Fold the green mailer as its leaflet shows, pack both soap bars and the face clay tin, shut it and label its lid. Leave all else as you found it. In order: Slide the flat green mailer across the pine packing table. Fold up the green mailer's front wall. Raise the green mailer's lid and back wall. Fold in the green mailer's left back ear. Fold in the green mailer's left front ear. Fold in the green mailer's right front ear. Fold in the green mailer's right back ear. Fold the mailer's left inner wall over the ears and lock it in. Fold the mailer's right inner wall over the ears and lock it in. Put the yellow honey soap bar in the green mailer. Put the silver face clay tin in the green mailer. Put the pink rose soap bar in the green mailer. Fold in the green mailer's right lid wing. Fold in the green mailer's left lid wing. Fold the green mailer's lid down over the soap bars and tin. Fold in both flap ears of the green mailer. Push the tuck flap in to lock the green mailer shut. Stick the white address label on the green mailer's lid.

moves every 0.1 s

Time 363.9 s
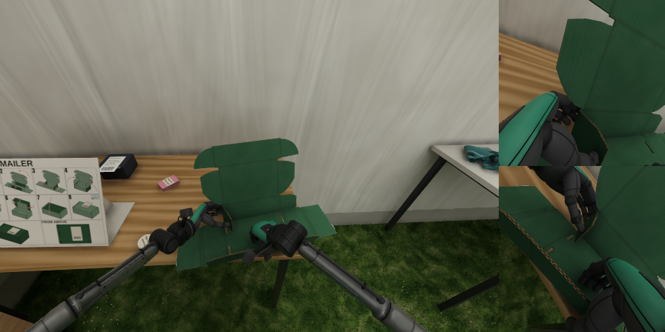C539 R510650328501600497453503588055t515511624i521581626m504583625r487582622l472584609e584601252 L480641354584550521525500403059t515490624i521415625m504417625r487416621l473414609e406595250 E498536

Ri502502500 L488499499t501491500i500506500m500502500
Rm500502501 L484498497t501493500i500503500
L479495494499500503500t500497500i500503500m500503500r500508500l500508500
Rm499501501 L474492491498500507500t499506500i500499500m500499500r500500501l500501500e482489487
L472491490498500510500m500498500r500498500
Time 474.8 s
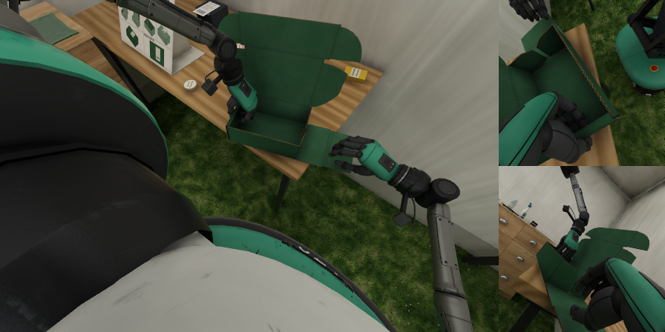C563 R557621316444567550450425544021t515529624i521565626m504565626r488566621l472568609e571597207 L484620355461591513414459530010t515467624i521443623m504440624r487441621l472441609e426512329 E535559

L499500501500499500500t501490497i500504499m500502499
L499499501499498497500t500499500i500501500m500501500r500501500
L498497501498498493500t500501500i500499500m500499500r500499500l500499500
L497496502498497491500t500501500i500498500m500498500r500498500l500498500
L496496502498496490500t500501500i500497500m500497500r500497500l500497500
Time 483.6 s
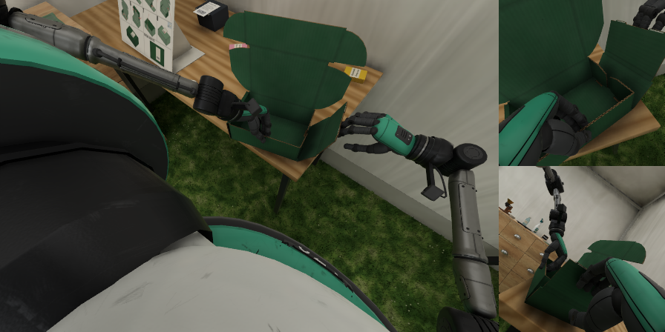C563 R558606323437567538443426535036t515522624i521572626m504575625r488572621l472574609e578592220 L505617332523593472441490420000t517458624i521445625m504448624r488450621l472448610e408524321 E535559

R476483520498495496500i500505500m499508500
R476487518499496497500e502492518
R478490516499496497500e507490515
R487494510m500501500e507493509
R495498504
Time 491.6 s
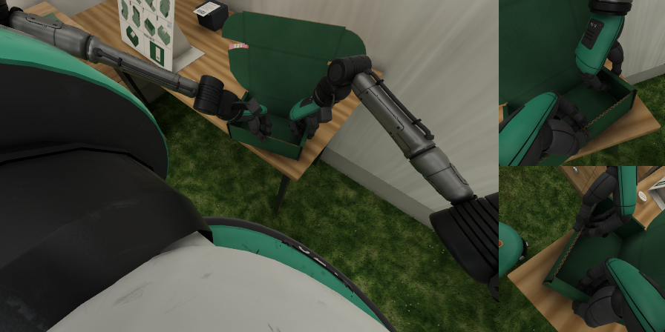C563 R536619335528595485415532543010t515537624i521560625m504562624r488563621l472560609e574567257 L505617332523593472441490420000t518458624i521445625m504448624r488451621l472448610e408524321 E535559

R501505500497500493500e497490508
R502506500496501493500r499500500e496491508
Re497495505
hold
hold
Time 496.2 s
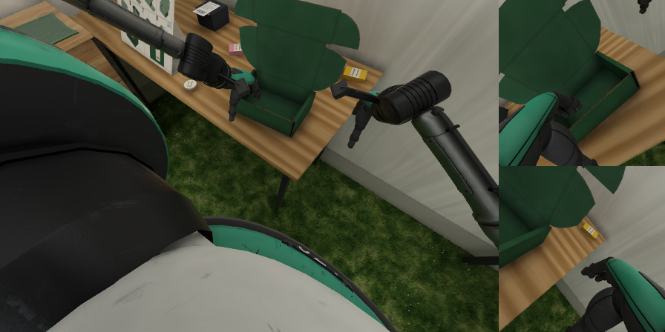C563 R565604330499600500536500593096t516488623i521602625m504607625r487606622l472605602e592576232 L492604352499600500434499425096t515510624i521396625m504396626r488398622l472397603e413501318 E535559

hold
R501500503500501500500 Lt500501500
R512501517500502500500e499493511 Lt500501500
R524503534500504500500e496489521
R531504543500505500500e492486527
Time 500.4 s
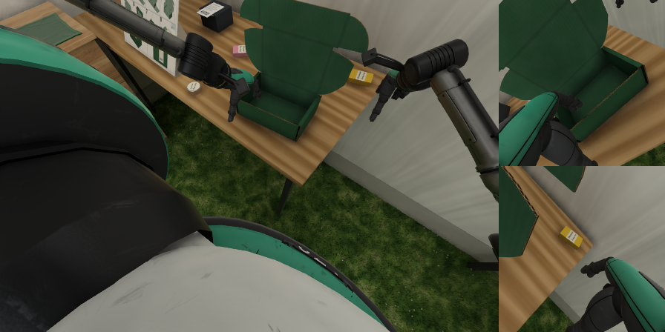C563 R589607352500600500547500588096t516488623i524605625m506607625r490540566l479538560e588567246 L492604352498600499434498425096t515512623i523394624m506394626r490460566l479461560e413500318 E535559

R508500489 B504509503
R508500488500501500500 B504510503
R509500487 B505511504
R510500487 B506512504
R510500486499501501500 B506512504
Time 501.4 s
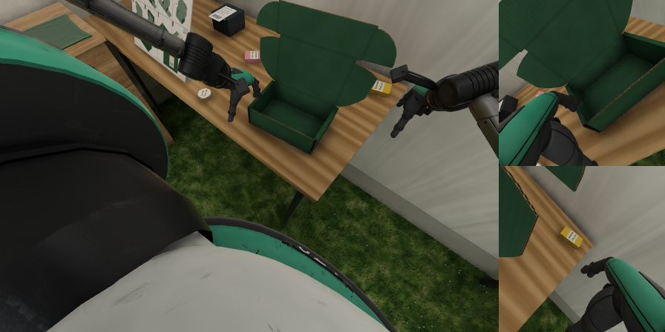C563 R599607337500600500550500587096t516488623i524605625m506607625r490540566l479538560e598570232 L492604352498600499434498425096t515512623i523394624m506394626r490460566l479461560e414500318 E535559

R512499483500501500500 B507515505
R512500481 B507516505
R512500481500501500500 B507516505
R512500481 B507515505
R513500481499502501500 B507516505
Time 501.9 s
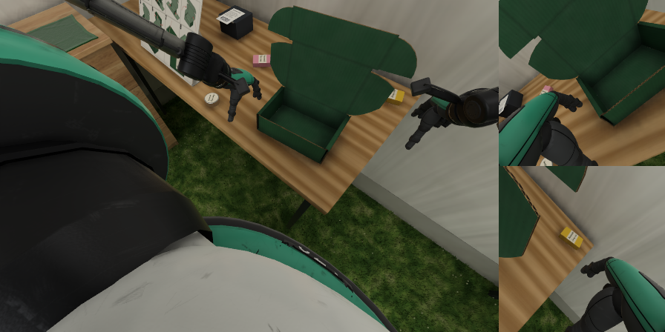C563 R605607327500600501551499586096t516488623i524605625m506607625r490540566l479538560e602571222 L492604352499600499434498425096t515512623i523394624m506394626r490460566l479461560e414500317 E535559

R514500480 B507516506
R513500480500501500500 B507516506
R512499481500501500500 B508516506
R512500480 B508517505
R513500480500501500500 B508517505
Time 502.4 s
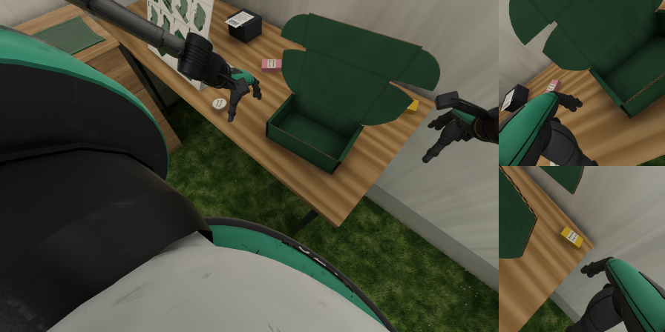C563 R612607317499600500553500585096t516488623i524605625m506607625r490540566l479538560e605570212 L492604352498600499434498425096t515512623i523394624m506394626r490460566l479461560e414500318 E535559

R513501480e507493480 B507516505
R512499480500501500500 B507516506
R512499480 B507516506
R512500480500502500500 B507516506
R511500481 B507515505
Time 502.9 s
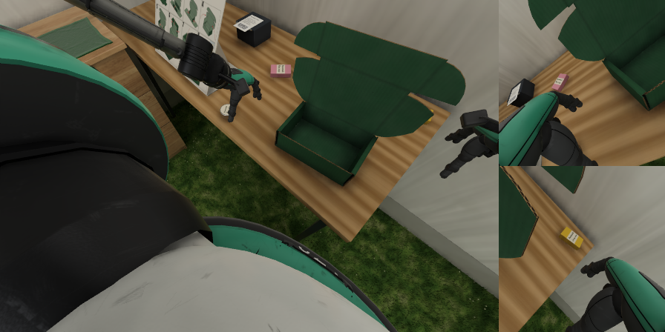C563 R619607307500600501555500584096t516488623i524605625m506607625r490540566l479538560e608567201 L492605352498600499434498425096t515512623i523394624m506394626r490460566l479461560e414500318 E535559

R511500481 B507515505
R511499482500501500500 B507515505
R511500482 B507515505
R510500482 B506514505
R510500483499501501500 B506513505
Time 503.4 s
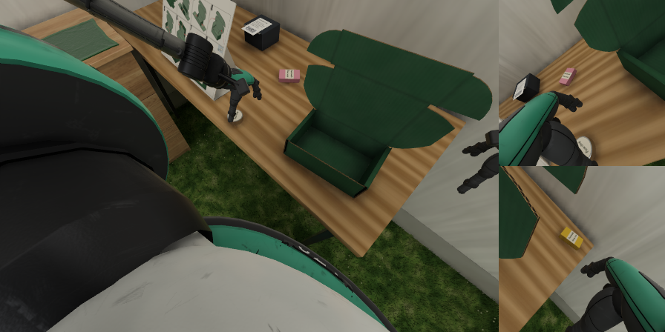C563 R624607297500600501556500583096t516488623i524605625m506607625r490540566l479538560e610563191 L492605352499600499434498425096t515512623i523394624m506394626r490460566l479461560e414500318 E535559

R510500484 B506513504
R509500484500501500500 B506512504
R508500485 B505512504
R508499486500501500500 B505511504
R508499486 B505511503
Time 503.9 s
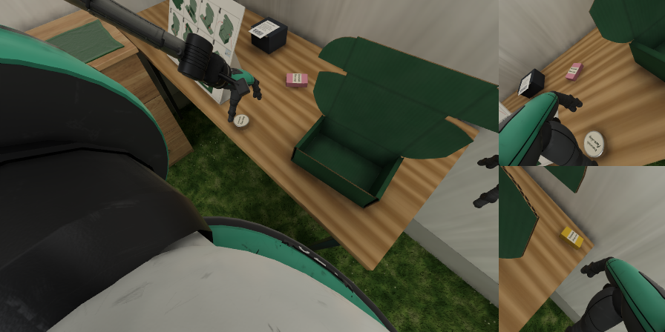C563 R629607289500600500557500582096t516488623i524605625m506607625r490540566l479538560e610559184 L492605352498600499434498425096t515512623i523394624m506394626r490460566l479461560e414500318 E535559

R507500487 B505510503
R506500488 B504509503
R506500490500501500500 B504508503
R506500490 B503508503
R505499491 B503507503
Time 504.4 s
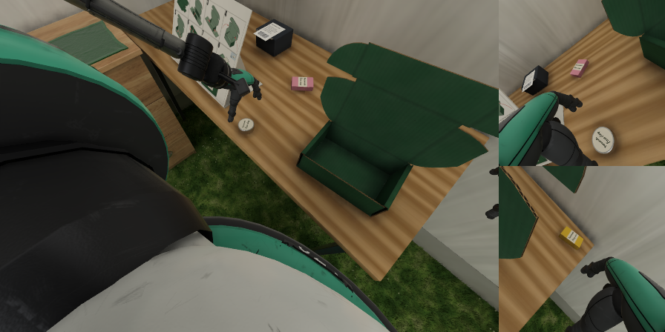C563 R632607283500600500558500581096t516488623i524605625m506607625r490540566l479538560e610555178 L492605352498600499434498425096t515512623i523394624m506394626r490460566l479461560e414500318 E535559

R504499492 B503506502
R503500493 B503505502
R503501494 B502505501
R502500495 B501504501
R502499496500501500500 B501503501
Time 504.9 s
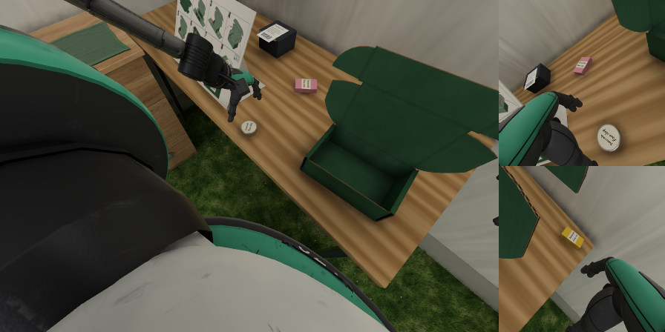C563 R634607280500600500558500581096t516488623i524605625m506607625r490540566l479538560e610552175 L492605352498600499434498425096t515512623i523394624m506394626r490460566l479461560e413500318 E535559

R501499497
hold
hold
hold
hold
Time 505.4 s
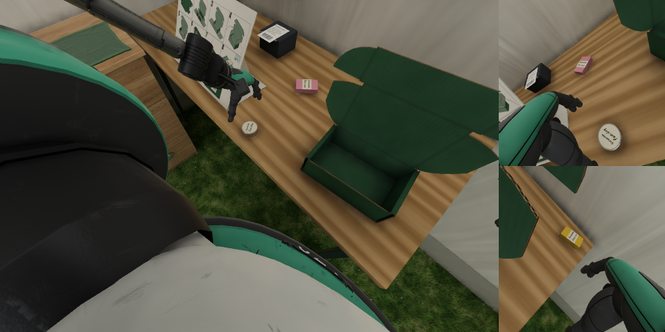C563 R634607279500600500559500581096t516488623i524605625m506607625r490540566l479538560e610551175 L492605352498600499434498425096t515512623i523394624m506394626r490460566l479461560e413500318 E535559

hold
R512502502502501502500t499505501i500494500m500494500 L500502500t500495501i500508501m500505499
R526504505503501504500t499511501i500489500m500488500 L501503499t500489501m500511499
R536505513504501505500t500506502i500496501m500495501r500501499l500501499 L502505499t500492501i500507501m500511500
R539506522504501505500t500518502i500492501m500490500r500501498l501501498 L502506500t500494500i500505500m500506500
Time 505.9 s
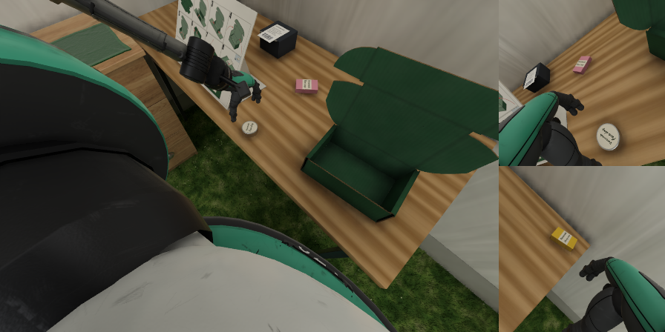C563 R645609283494600505560500580087t515496625i524597626m506598626r490540566l479539560e611554178 L492606352498600499434498425084t515503624i523403626m506405625r490460566l479461560e413502319 E535559

R538506531t500503500i500498500m500496500r499500500l501500500 L501507500500501499500t500496501r500500499
R534506538501501502500t500499498r500500501 L501507499t500488501i500507500m500505500r500500497l500499498
R527505542501501501500t500494498i500503499r500500501l500500501 L502507499t500499500i501500500m501501500r499500500l500500499
R520505544501500500500t501511501i500494501m500493500r500500499l500500499 L502508499i500499500r500500501
R509504546t501500500i500499500m500501500r499500500l499500500 L502507499m500498500
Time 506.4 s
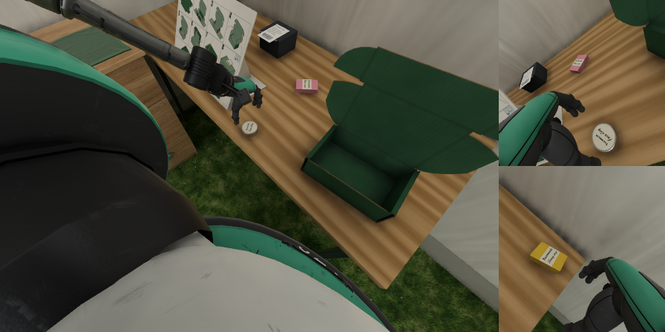C563 R660612304490599507561501579070t515505625i524591626m506590625r490540566l479539559e610563204 L493610351499600499433499425077t515499625i524407625m507407625r490460566l478461559e412507320 E535559

R499503549t500498500i500501500m500502500l499500500 L501507499501500499500i500499500
R492502550r500500501l500500501 L501507499
R488502550l501500500 L501507499
R489502543 L501505499500501500500
R492501534 L501504499
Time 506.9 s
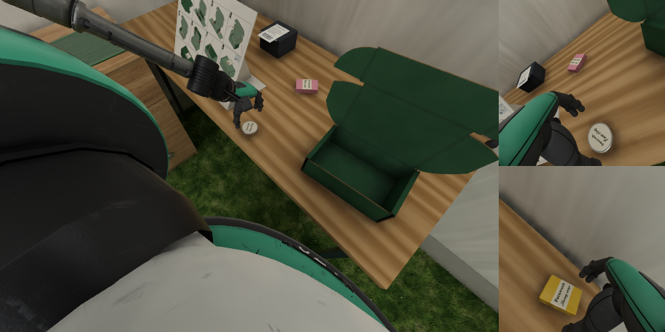C563 R656614328490599507561500579079t515500625i524594626m506594625r490540566l479539560e605561230 L494614351500600500433500426078t515500625i524406625m506406625r490460566l478461559e412512321 E535559

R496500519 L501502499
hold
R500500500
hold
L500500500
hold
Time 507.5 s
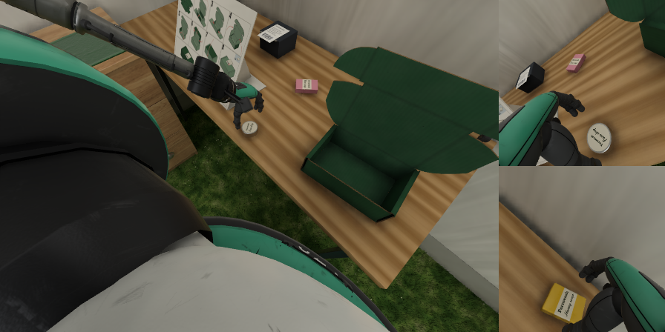C563 R655614331491599507561500579079t515500625i524594626m506594625r490540566l479539560e602559236 L494614351500600500433500426078t515500625i524406625m506406625r490460566l478461559e412512321 E535559

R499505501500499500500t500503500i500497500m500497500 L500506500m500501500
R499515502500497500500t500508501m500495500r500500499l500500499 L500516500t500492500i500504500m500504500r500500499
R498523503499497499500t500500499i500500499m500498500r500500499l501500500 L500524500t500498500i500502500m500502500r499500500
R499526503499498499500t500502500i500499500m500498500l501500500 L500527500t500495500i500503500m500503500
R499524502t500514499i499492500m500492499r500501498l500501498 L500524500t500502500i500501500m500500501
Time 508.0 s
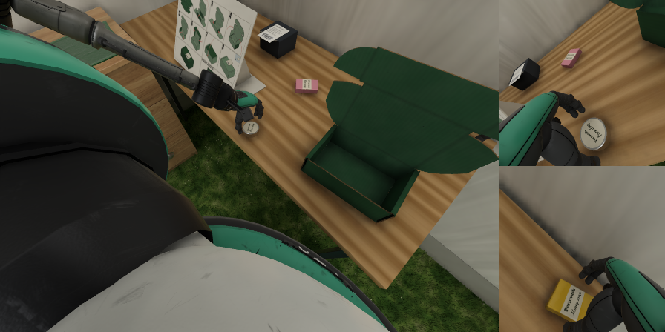C563 R655622332491599506558500581073t515503625i524592625m506590625r490540566l479539559e599559240 L494623351500600500433500426072t515496625i524409625m506409625r490460566l478461559e414519324 E535559

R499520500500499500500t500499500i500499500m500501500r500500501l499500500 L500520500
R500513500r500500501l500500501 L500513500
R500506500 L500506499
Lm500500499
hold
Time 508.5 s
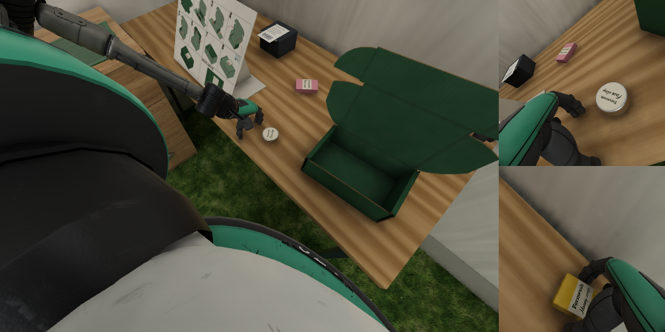C563 R654629332491599506558500582073t515503625i524591625m506591625r490540566l479539560e596558245 L494629351500600500433500426073t515497625i524409625m506409626r490460566l478461559e416522326 E535559

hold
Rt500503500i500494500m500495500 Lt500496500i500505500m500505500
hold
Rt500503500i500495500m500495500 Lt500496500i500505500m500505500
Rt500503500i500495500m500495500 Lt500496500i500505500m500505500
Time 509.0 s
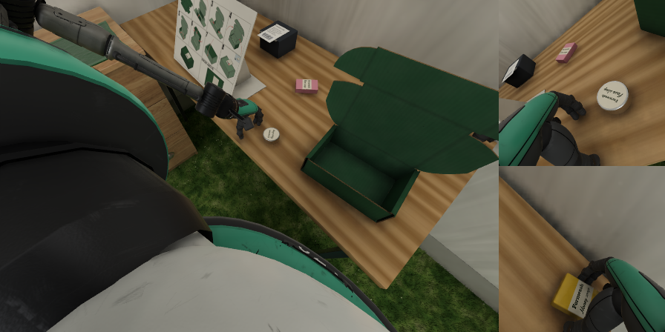C563 R654629332491599506558500582065t515506625i524585625m506586625r490540566l479539560e596558245 L494629351500600500433500426063t515493625i524415625m506414625r490460566l478461559e416522326 E535559

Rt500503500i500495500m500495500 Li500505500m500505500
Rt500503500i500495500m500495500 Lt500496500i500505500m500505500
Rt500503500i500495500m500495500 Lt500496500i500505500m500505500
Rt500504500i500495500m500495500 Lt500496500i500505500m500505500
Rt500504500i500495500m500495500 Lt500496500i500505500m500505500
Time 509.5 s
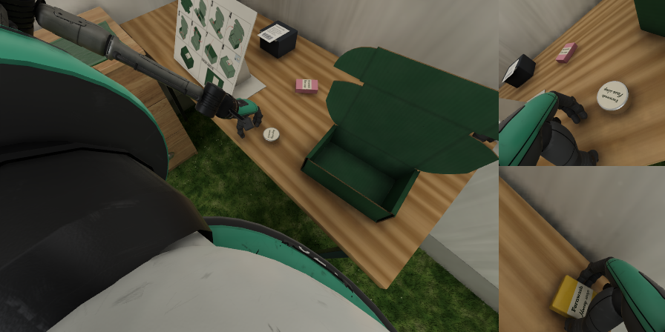C563 R655629332491599506558500582053t515510625i524577625m506578626r490540566l479539560e596558245 L494629351500600500433500426049t515487625i524423625m506423625r490460566l478461559e416522326 E535559

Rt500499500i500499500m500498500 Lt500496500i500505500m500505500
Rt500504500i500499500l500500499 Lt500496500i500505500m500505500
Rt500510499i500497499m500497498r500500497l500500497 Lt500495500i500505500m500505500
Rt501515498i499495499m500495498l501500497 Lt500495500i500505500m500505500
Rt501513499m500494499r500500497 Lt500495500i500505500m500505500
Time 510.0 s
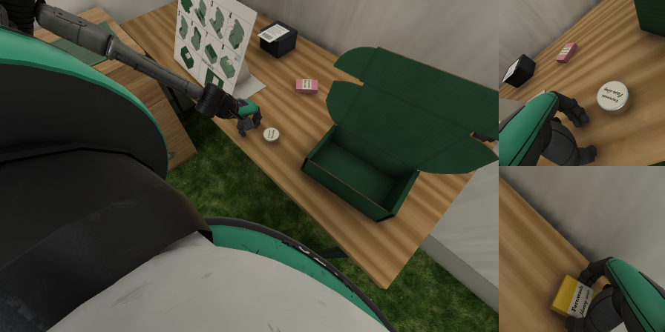C563 R654629332491599506558500582051t515512624i524577625m506578625r490540563l479539557e596558245 L494629351500600500433500426035t515481625i524431626m506431625r490460566l478461559e416522326 E535559

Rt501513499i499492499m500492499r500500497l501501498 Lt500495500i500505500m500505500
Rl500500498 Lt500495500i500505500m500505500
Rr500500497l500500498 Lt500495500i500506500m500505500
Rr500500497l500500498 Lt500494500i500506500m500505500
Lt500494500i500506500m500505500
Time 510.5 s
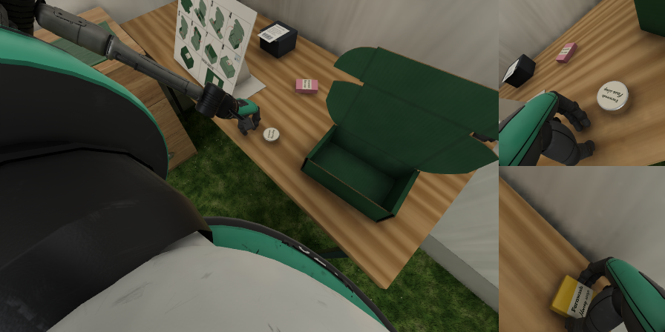C563 R654629332491599506558500582050t515511624i523576625m506577625r490540559l479540554e596558245 L494629351500600500433500426018t515473625i524440626m506438625r490460566l478461559e416522326 E535559

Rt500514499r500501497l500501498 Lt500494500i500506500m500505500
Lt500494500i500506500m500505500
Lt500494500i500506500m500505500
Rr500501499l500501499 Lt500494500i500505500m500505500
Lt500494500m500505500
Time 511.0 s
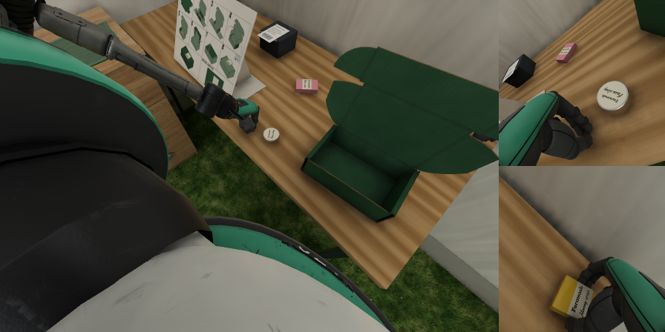C563 R654629332491599506558500582050t515511624i523576625m506577625r490541557l478541552e596558245 L494629351500600500433500426001t515464625i524448626m506446625r490460566l478461559e416522326 E535559

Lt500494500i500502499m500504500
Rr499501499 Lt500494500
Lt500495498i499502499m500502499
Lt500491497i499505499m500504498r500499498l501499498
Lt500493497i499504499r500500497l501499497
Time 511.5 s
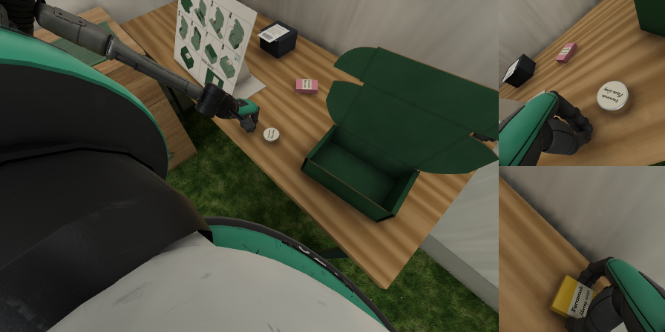C563 R654629332491599506558500582050t515511624i523576625m506577625r490542556l478542551e596558245 L494629351500600500433500426000t515458624i524450626m506450625r490459565l479461558e416522326 E535559

Lt500497499i499503499m500502499
R501494499 L500496500t500501500i500498500m500497500
R501484497 L500489500t500517502i503482503m501481503r500500501l500500501
R503475491 L501483499t500532501i503466502m501469502r500500502l500500502
R504471483e520506464 L503480498t500537499i502465499m500468500
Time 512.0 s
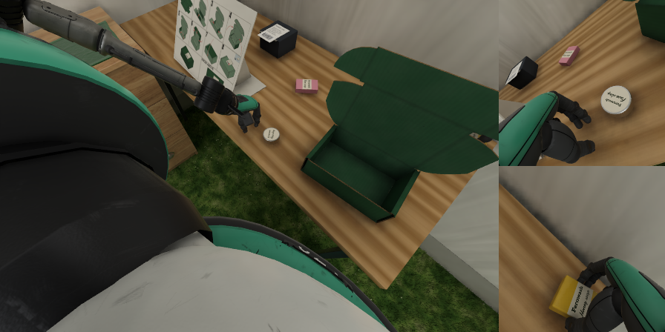C563 R655621330492599506558500582050t515511624i523576625m506577625r490542556l478542551e600560239 L494624351500600500433500426040t515481626i527425628m507426627r490460565l478460558e414521324 E535559

R506473471 L508482496i497480498m499478498r500500502l500500502
R508480459 L513488493i497488497m499486498
R510485451 L517494492i498494499m500493499
R510488447500501501500 L519497492
R505488446500502501500 L520498492
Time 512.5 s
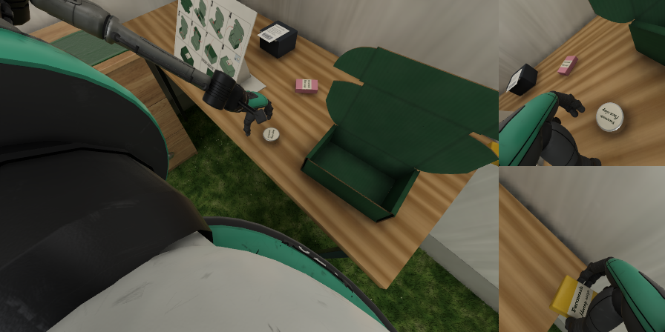C563 R659612307492599506558500581050t515511624i523576625m506577625r490542556l478542551e609563213 L502619347500600500433500426076t515499624i524407625m506407625r490460566l478460559e418517327 E535559

R496489448501503501500 L520498491
R484490450501504500500 L519497491
R475491451500505500500 L518497492e523492509
R469491453500505501500 L514498493e521492507
R466491457500505501500e500463448 L510498496e516492505
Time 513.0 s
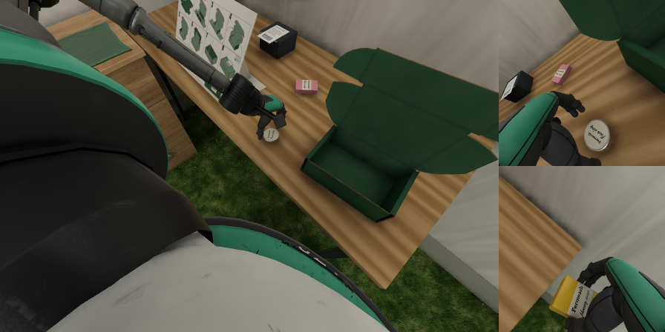C563 R648607282493599508564499576050t515511624i523576625m506577625r490542556l478542551e610556181 L511619343500600500433500426077t515499624i524407625m506407625r490460566l478460559e430514332 E535559

R461492462 L504500498e508496502
R457490466 L502499500e505495501
R453491470500500501500
R452491473
R452492481
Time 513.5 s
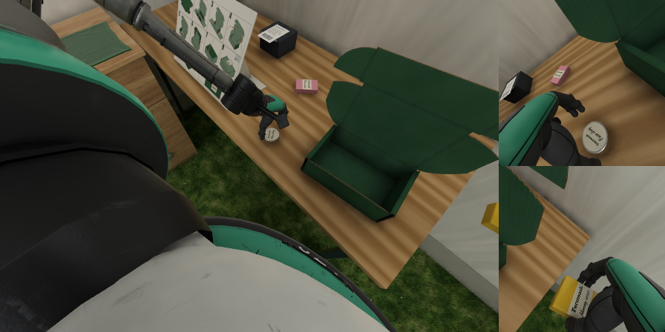C563 R624603266493600507566499575050t515511624i523576625m506577625r490542556l478542551e609529164 L512619343500600500433500426077t515499624i524407625m506407625r490460566l478460559e433513332 E535559

R452493494
R451495509
R451497520
R452497528
R454499533e498581532
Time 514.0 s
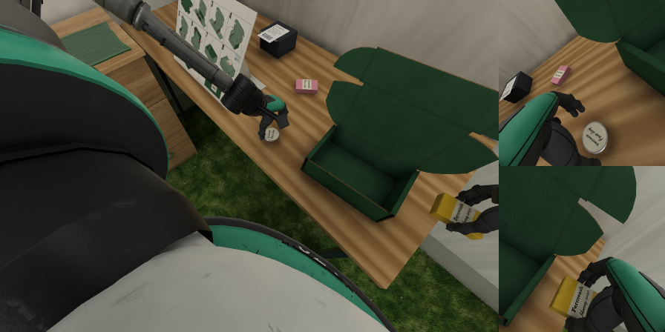C563 R599601273492599507566500575050t515511624i523576625m506577625r490542556l478542551e609542167 L512618343500600500433500426077t515499624i524407625m506407625r490460566l478460559e433513332 E535559

R456500536
R457501538500500500500
R460501536
R466500531
R477500521
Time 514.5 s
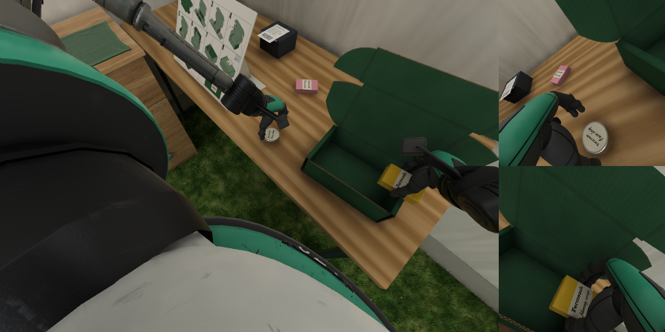C563 R579602291492599507566500575050t515511624i523576625m506577625r490542556l478542551e604573191 L512619343500600500433500426077t515499624i524407625m506407625r490460566l478460559e433513332 E535559

R490500509
L500499499
hold
hold
R493507509 L499506500t500498500i500502500m500502500
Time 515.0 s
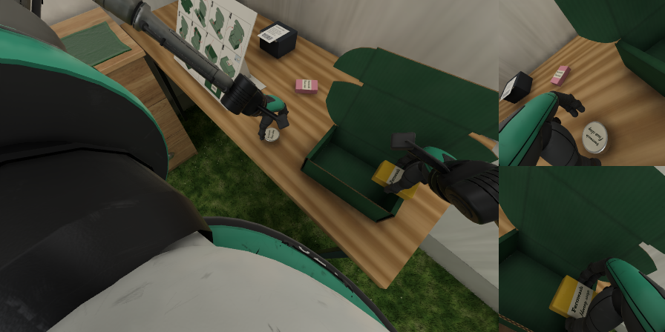C563 R578602292492599507566500575050t515511624i523576625m506577625r490542556l478542551e602575195 L512619343500600500433500426076t515499624i524407625m506407625r490460566l478460559e433513332 E535559

R487516518500501500500t502514498i500494499m499493498r500501500l500500499 L499512500
R487524519 L500517501e509507505
R491529514 L500518501e513505506
R496532507e494507501 L499517499e513505505
R499533503e496506497 L499514499e511505504
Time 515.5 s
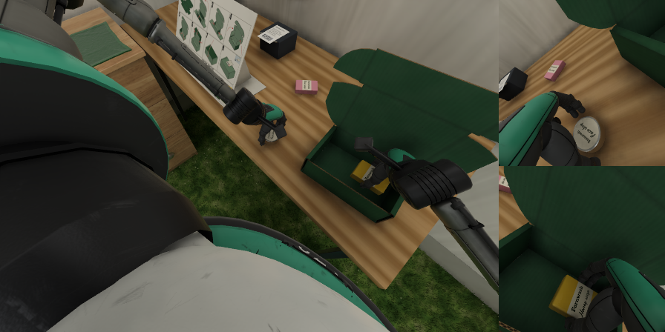C563 R573617299492599507567500574050t516511624i524576625m506576625r490543556l478542551e597581201 L512627343500600500433500426073t515497624i524409625m506409625r490460566l478460559e438516334 E535559

R500530501e496506495 L500509499e509502503
R500524501t500514499e495504496 L501503500e507498501
R500518500e497504497 Le504498501
R500512500e498503498
R500505500
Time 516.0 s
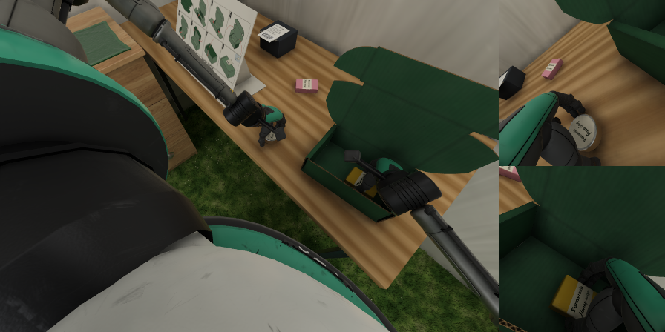C563 R573627300492599507567500574050t516511624i524576625m506576625r490543556l478542551e595583199 L512629343500600500433500426073t515497624i524409625m506409625r490460566l478460559e441516335 E535559

hold
hold
hold
R500501500
R500504500t499514499
R500505499
